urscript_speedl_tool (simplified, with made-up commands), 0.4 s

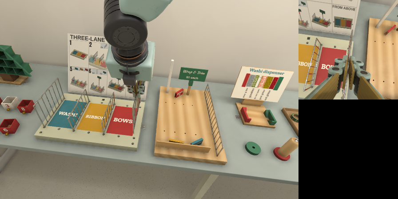R -23 427 500, 5 91 42, 99 -1 -11, 2. Camera 603, 4 68 73, 100 -6 0

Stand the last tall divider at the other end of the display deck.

speedl(in_tool([-0.005, 0.000, 0.011, 0.00, 0.00, 0.00]), a=5)
rq_move(255)
